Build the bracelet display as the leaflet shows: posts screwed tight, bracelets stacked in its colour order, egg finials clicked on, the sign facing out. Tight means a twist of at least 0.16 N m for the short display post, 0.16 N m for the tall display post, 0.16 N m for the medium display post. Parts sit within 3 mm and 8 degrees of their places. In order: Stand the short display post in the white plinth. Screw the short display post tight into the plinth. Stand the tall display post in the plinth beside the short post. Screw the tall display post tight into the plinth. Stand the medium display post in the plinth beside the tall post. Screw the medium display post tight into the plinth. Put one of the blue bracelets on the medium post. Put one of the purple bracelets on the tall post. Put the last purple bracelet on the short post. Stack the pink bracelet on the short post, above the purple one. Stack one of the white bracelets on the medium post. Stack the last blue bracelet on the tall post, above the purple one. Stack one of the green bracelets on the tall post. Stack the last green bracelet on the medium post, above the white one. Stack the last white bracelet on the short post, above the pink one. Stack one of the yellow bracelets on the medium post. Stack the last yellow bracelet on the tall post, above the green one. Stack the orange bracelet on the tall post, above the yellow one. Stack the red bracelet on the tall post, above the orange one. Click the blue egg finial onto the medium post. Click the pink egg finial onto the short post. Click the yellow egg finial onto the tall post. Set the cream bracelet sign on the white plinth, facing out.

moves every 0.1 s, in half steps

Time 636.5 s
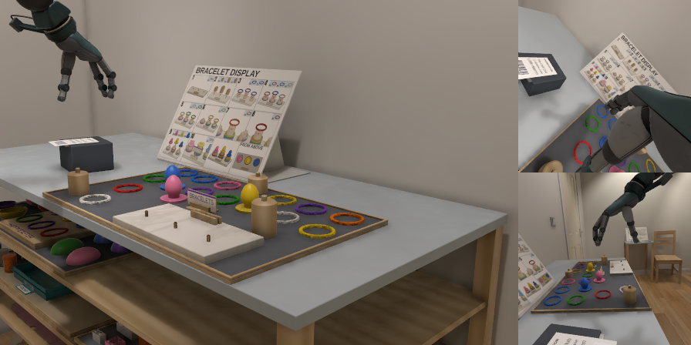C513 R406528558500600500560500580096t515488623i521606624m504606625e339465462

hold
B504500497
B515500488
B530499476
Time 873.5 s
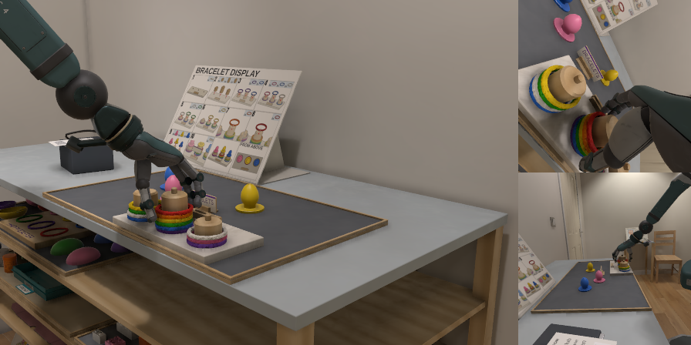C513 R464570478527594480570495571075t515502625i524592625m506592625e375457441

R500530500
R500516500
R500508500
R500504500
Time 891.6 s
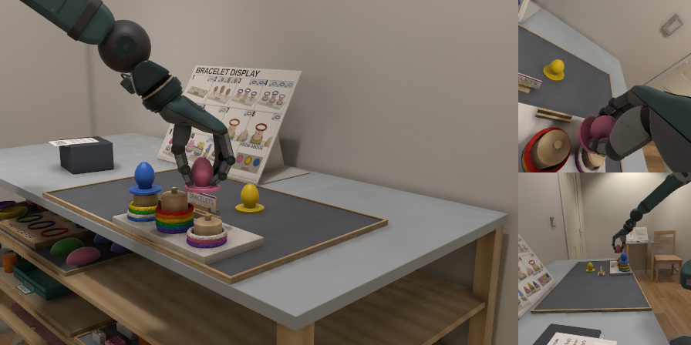C513 R478554469499600500597500524021t515528624i525565626m506564625e377457440

R522524436500514498500
R514526459500510498500
R507516479
R502506489
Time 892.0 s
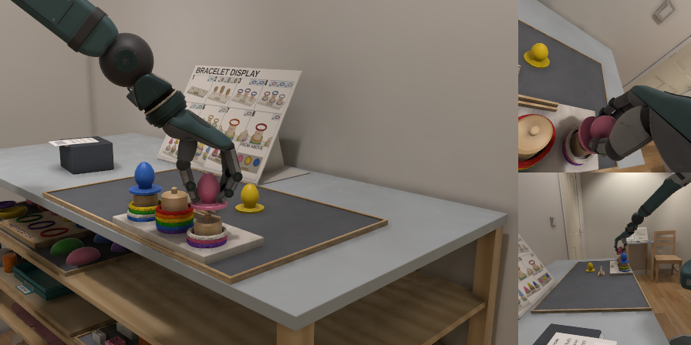C513 R480558462500600501598500518021t515528624i525565626m506564625e380457439

hold
hold
R499510496
R499516496t503518494i497488496
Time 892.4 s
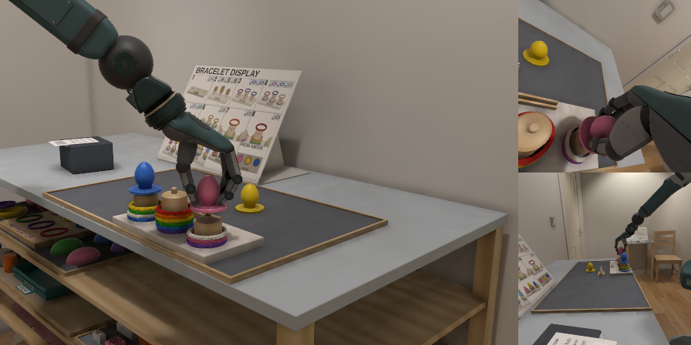C513 R480560461500600500598500518021t515528624i525565626m506564625e380458439

R500518498
R500514498
R500514500
R500514500
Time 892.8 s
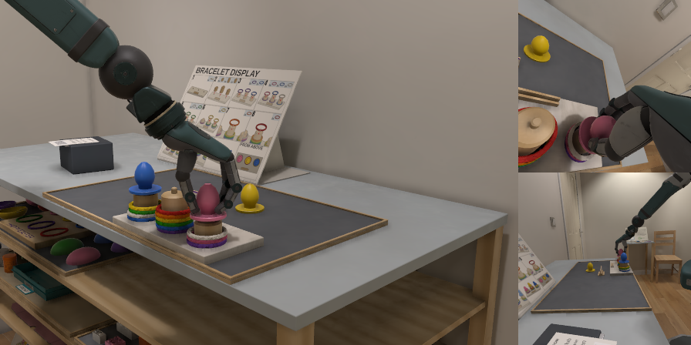C513 R480563461500600500598500518021t516527624i524564625m506563625e382458439

R500510500
hold
hold
R500506498
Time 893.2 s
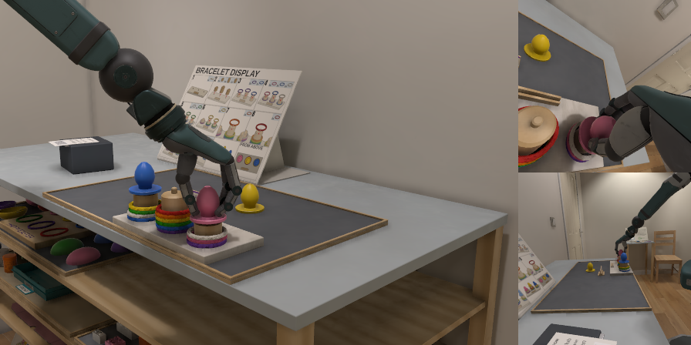C513 R480564461500600500598500518021t516527624i523564625m506563625e383458440

R500510498
R500514498
R500516498
R500518498
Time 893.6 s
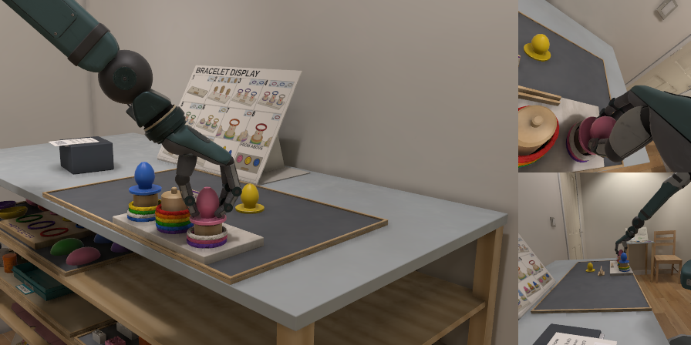C513 R480564461501600500598499518021t516527624i523564625m506563625e383458440

R500518498t501519495i499490497m500494498
Rm500493497
hold
R500512500
R500506500
R500500500
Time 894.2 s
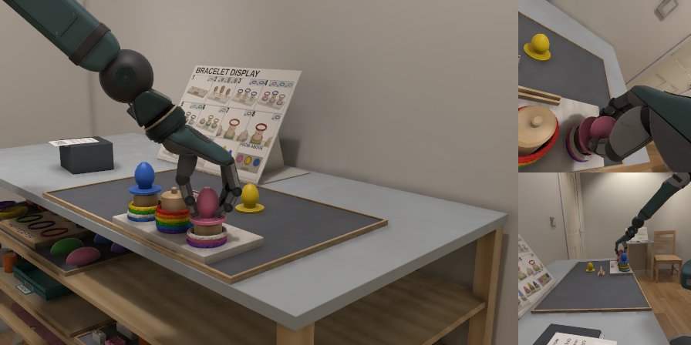C513 R480564461500600500598500518021t516527624i524564625m506563625e383458440

R500496500
hold
R500496500
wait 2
R500498500t500510498i499495499m500496499
R500496500t500501500i500499500m500499500
R500482500t500498500i500502500m500502500
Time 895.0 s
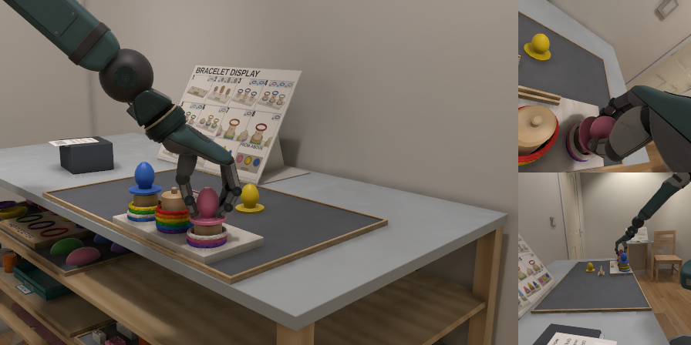C513 R480564461500600500598500518024t516526624i524565626m506564626e383458440

R500464500t500496500i500504500m500504500
R500440500t500491500i500510500m500512499
R501434506t499490499i499512499m500513498
R507454529500494502500t499493499i499509499m500511499
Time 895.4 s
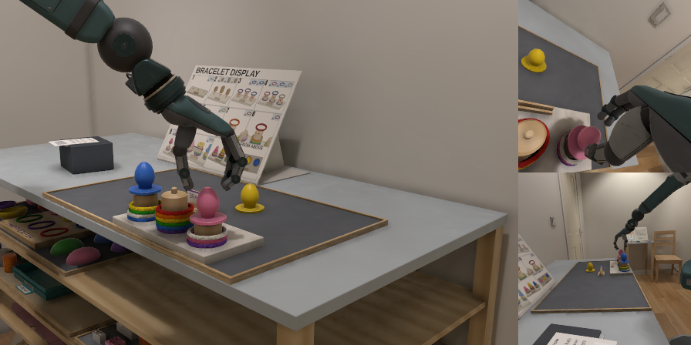C513 R480552462501600500598499519047t515515624i524577625m506577625e377457439

R517480558500486502500t500498500i500503500m500504500
R524498577500482500500
R526506589500482500500
R525512595500482500500t500501500
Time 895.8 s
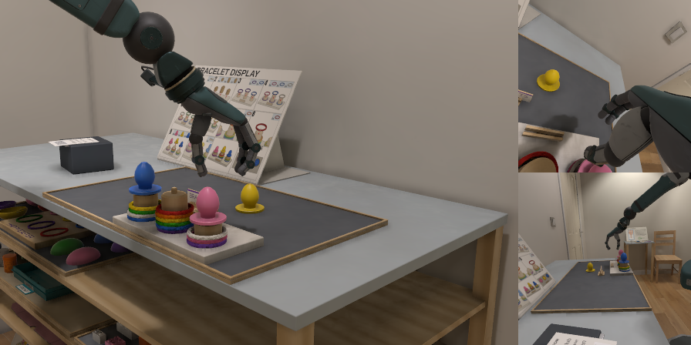C513 R485551479500600499595500531049t515515624i524578626m506579625e383458442

R526516599502482500500m501499500
R526518597502484500500
R525520595502486500500
R525524595502486500500
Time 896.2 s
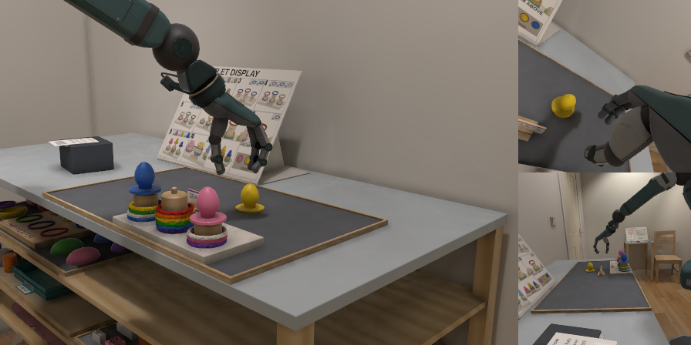C513 R491555499499600500591501542048t515515624i524578626m507578625e394463449

R523526594502486498500
R520528586502488498500
R518530574502490500500
R512528553500492500500
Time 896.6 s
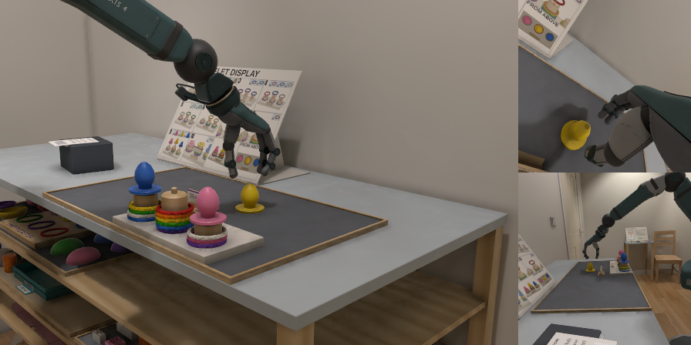C513 R496561516499600500587501550048t515515624i524578626m507578625e403469458

R507526533
R502514514
hold
hold
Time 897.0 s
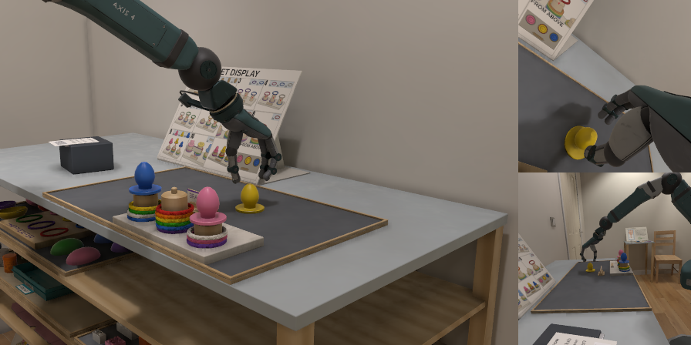C513 R496564518500600500586501551048t515515624i524578626m507578625e406471461

hold
hold
R500516500
R500536500
R500550502
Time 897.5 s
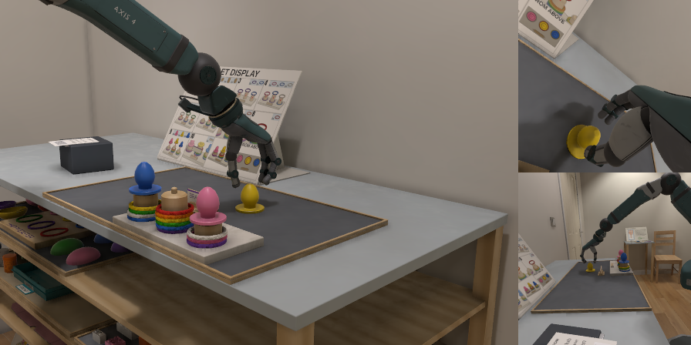C513 R496567518500600500586500551048t515515624i524578626m507578625e407472461

R500552500
R500542500
R500526500
R500512500
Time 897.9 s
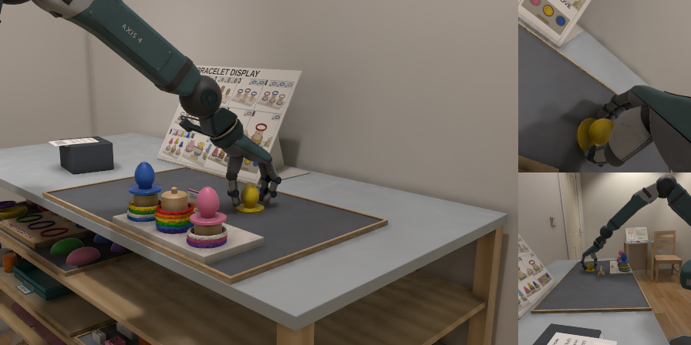C513 R496576519500600500586500551048t515515624i524578626m507578625e410475463

hold
hold
Rt500505500i500494500m500495500
hold
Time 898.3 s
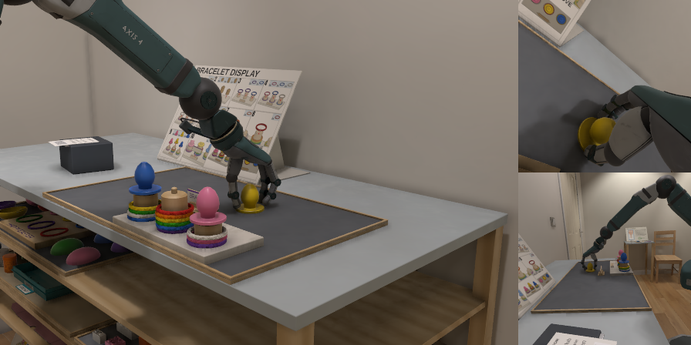C513 R496577519500600500586500551043t515518624i524575626m507576625e410475464

Ri500494500m500495500
Rt500504500i500494500m500495500
Ri500494500m500495500
Rt500503500i500494500m500495500
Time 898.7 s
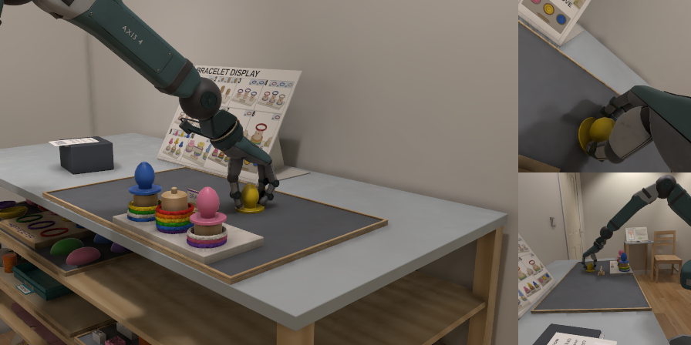C513 R496577519500600500586500551032t516522624i524568626m507569625e410475464

Rt500504500i500494500m500495500
Ri500494500m500495500
Rt500499500i500498499m500495500
Ri499499499m500495500
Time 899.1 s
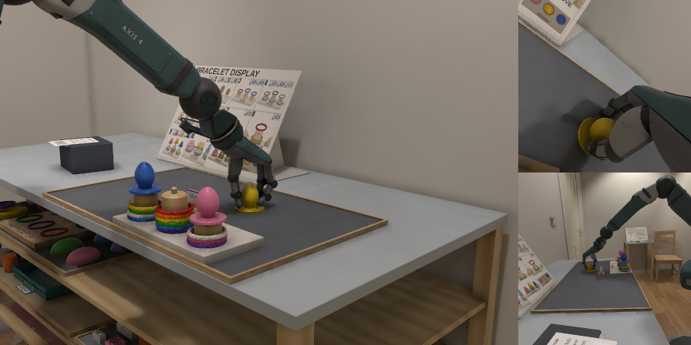C513 R496577519500600500586500551027t515522624i524564626m507564625e410475464

Rm500495500
Rt500502500m499500500
Rt500510499i500497500m499498499
Rt501516497i499494499m499496498
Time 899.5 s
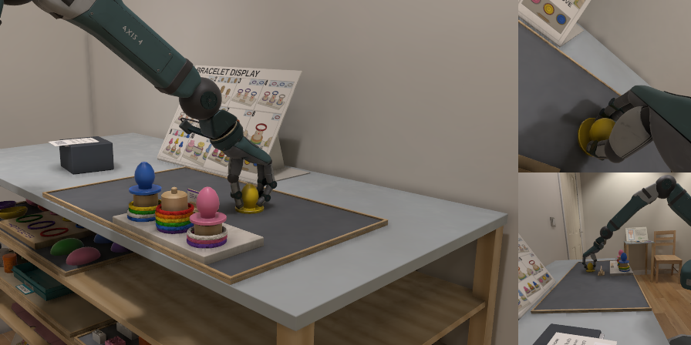C513 R496577519500600500586500551024t515524624i524564626m506562625e410475464

Rt501518496i499491498m500492497
Rt501512497i499493498m500494497
Rt501513497i499491497m500492497
hold
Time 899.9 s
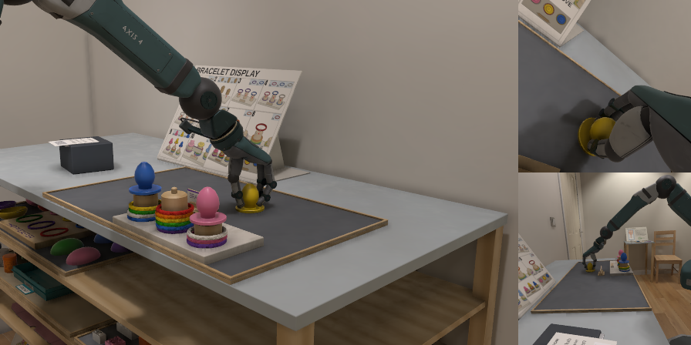C513 R496577519500600500586500551022t515525624i524562625m506561625e410475464

hold
R493478491
R483458480
R469446460500504500500
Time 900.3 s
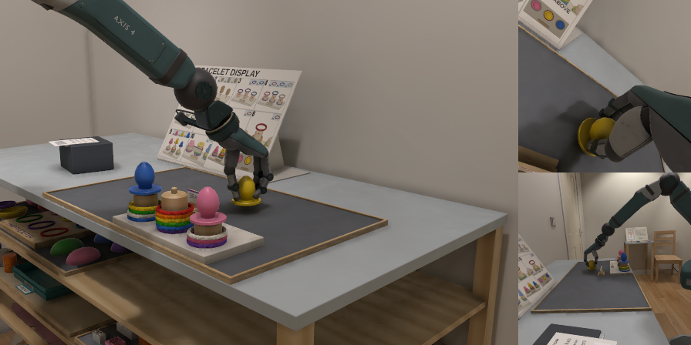C513 R494571516500600500586500550022t516525624i524562625m506561625e407472462

R459444446500506500500
R451448437500506500500t500515497
R447452432500506500500t501517496i498491498m500492497
R446456430500508500500t501519495i498490497m500491497
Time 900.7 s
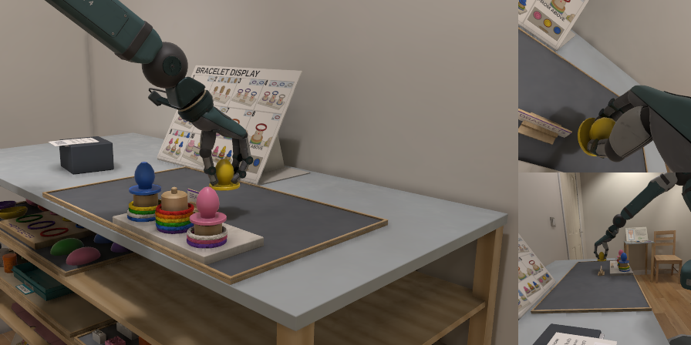C513 R483560502501600500589499546022t515525624i524562625m506561625e394463452

R446460428500508502500t501520494m500491496
R446464428498510502500
R446466428498510502500
R447472432498510502500
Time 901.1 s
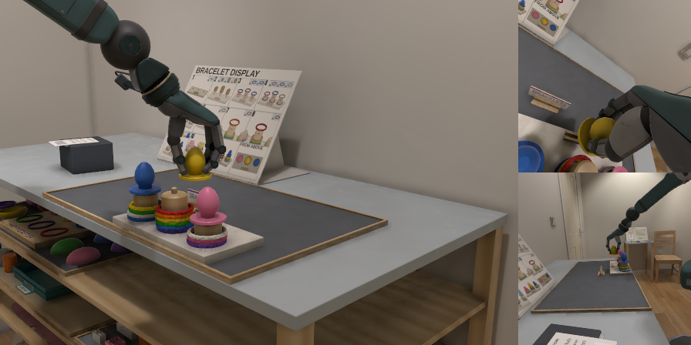C513 R471552487501600501592499539021t515525624i524562625m507561625e377457442

R453482437498508502500
R466496453498506500500
R479506469500504500500
R491508483t501516496i498491497m499492497
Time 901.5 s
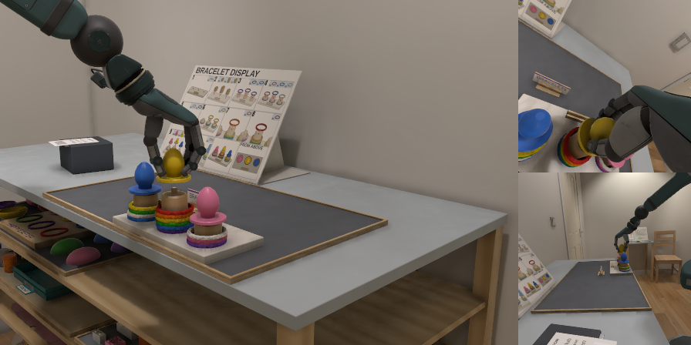C513 R465552479501600500594499535021t515525624i524562625m507561625e367456437

Rt501513497i498492498m499494498
R502500498498500502500
hold
Ri499492497m500493497
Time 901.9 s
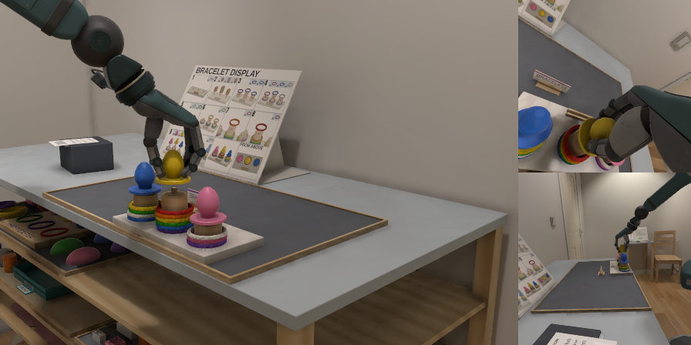C513 R465552478500600500594500535022t515525624i524562626m506561625e367456438

R500500498
R500506498
R500514500
R500516500
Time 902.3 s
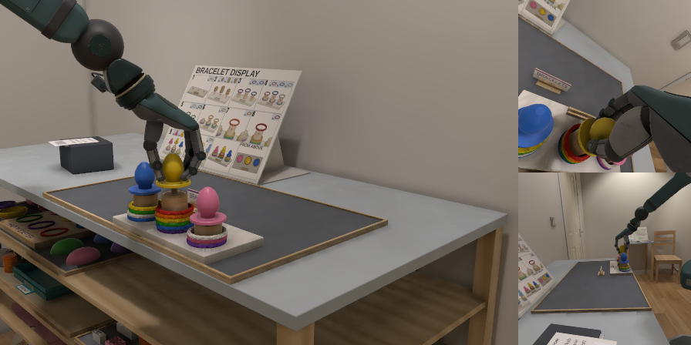C513 R465554478500600500594500535022t516525624i524562625m506561625e368456438

R500516500
R500516500
R500514500
R500510500t500515496i498491497
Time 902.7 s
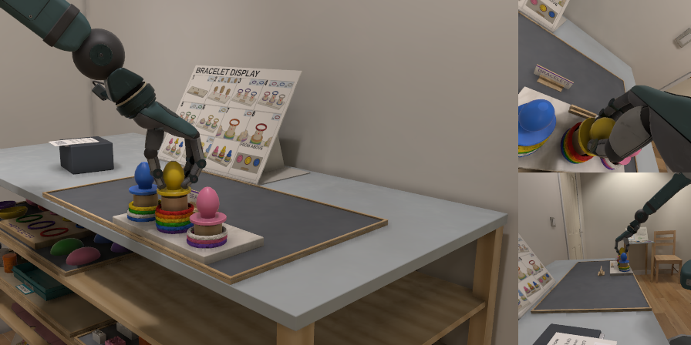C513 R465557478500600500594500535022t516525624i524562625m506561625e370456439

Rt500513497
Rt500515496
Rt500513497i499492498
Rt500516496i499491497
R500504498t500514497i499492498
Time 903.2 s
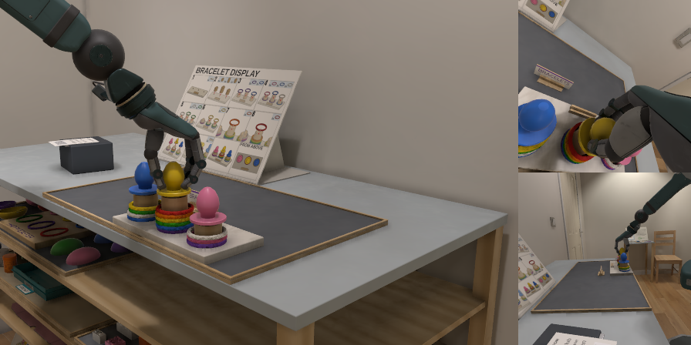C513 R465557478500600500594500535022t515525624i524562625m506561625e370456439

R500508498
R500512500i498491497
R500516500500500500500t501517496m500492497
R500518498t501519495i498490497
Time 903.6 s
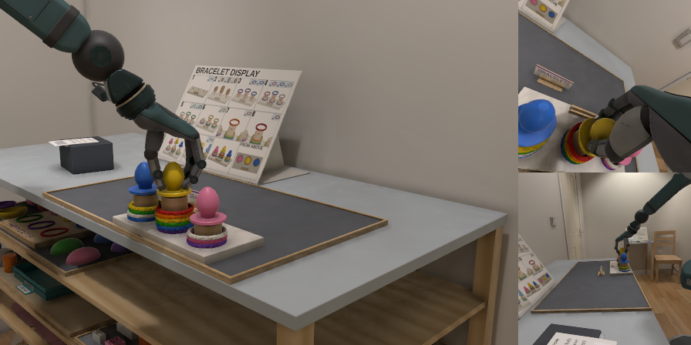C513 R465557478500600500594500535022t515525624i524561625m506561625e371456439

R500518498t502521494m500491496
R500518498
hold
R500512498
R500504498
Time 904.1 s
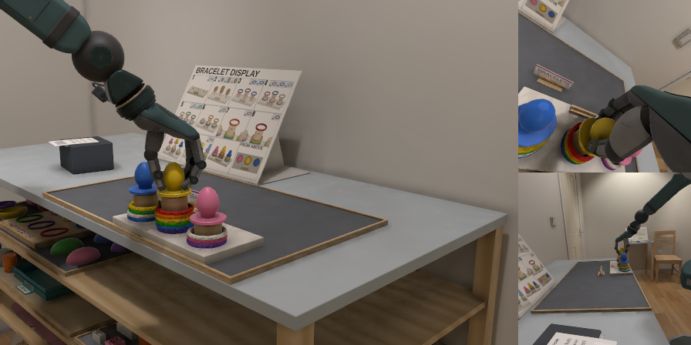C513 R465557478500600500594500535021t515525624i524562625m507561625e371456439

R498500498
R500496498
R500494498
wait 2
R500496498t501510498i499495499m500495498
R500498500t499500500i500499500m500499500
Rt500498500i500502500m500502500
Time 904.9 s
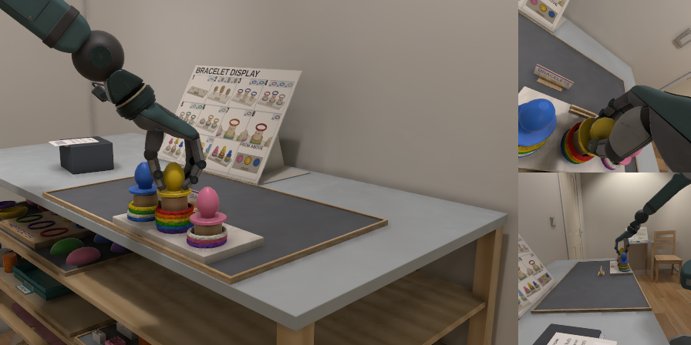C513 R465557478500600500594500535023t515525624i524562626m507562626e370456439

Rt500496500i500504500m500504500
Rt500491500i500513500m500514500
Rt500487500i500517499m500519499
Rt500493500i500512499m500513499
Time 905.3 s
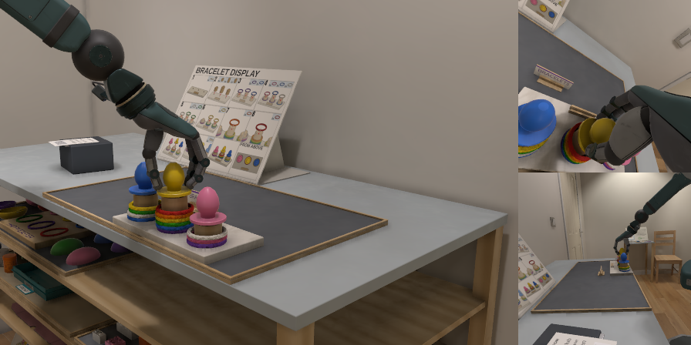C513 R465557478500600500594500535044t515516624i524574626m507574626e370456439

Rt500499500i500504500m500504500
hold
R500492498t500502500e500490500
R500474498e500474500
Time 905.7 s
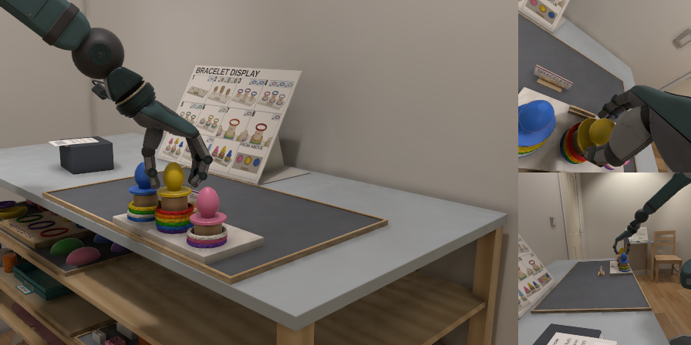C513 R465556478500600500594500535049t515515624i524578625m507579626e370455439

R500458500e498460498
R500450500e496458499
R500450500e496458499
R500454500e498458498
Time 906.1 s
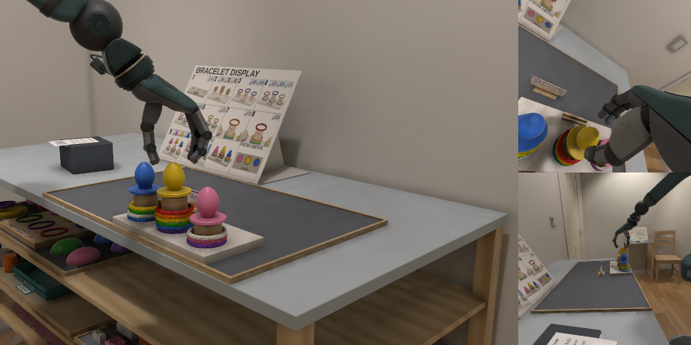C513 R465545478500600500594500535048t515515624i524578626m507579626e369447438

R500466500e504460501
R500482500e509468503
hold
hold
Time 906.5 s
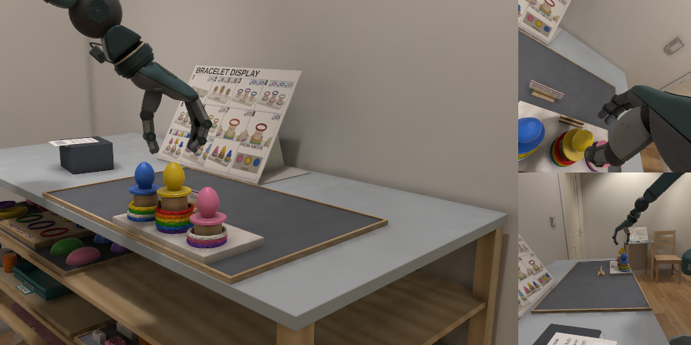C513 R465542478500600500594500535048t515515624i524578626m507579626e370440439

hold
hold
R507500517500494498500t500502500i500497500m500497500
R514506538498486498500t500512500i500488500m500488500
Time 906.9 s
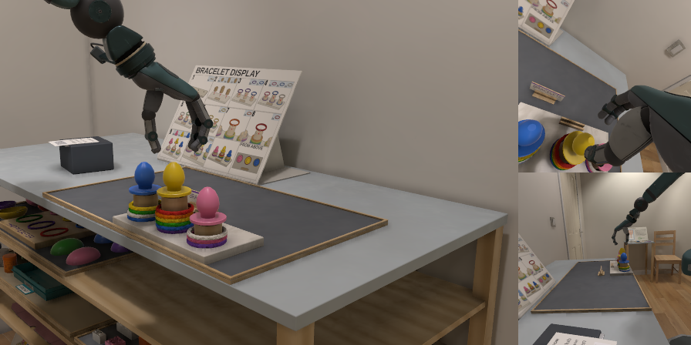C513 R466542480501600499592499538046t515516624i524577626m507577626e371441439

R519522558493480497500i500488500m500488500
R523538571493476497500t500511500i500488500m500488500
R524546577493474495500t500504500m500494500
R524550577493474495500t500503500
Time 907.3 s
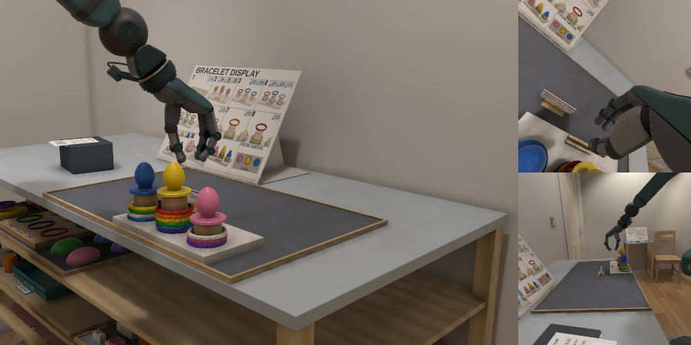C513 R471550495504600494584500554021t515527625i524563626m507564626e383443446

R522554573493476495500t500500499
R521556570495478495500t501506499i499497499m500496499
R518556564495482495500t500503500i499500500m500499500
R515552554497484494500t500504499i499498499m500498499
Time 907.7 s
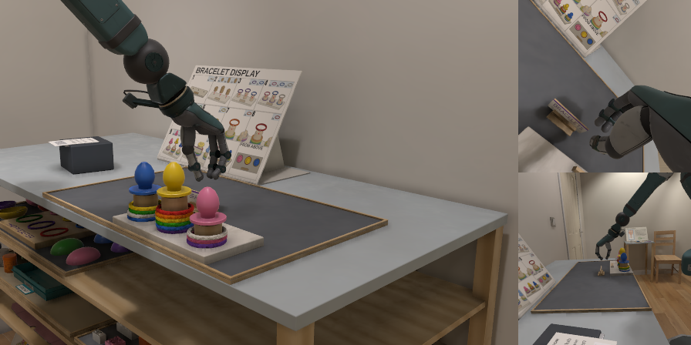C513 R476562509508599490575500566015t515531624i523561625m507561625e396449456

R510544537497490496500t500500501i500501500m500502500
R503532522500494498500
R499516508t500499501
hold
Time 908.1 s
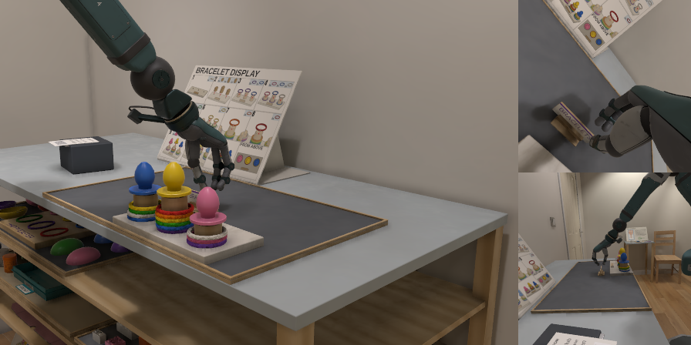C513 R477567512510599490572500569016t515531625i523562625m507563625e401453461

hold
R500500500
R500502500
R500510500
R500518500500502502500
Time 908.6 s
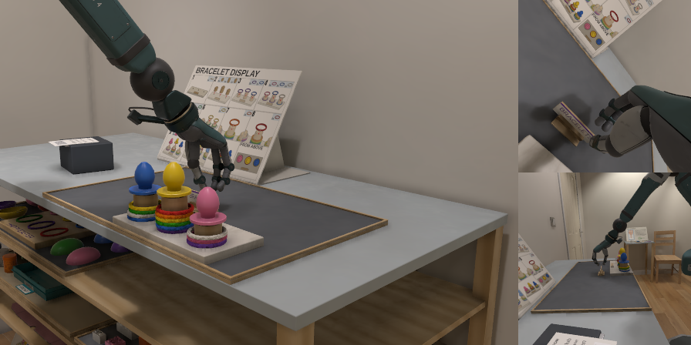C513 R477568512510599490572500569016t515531625i523562625m507563625e402453461

R500522500
R500522500
R500518500
R500512500
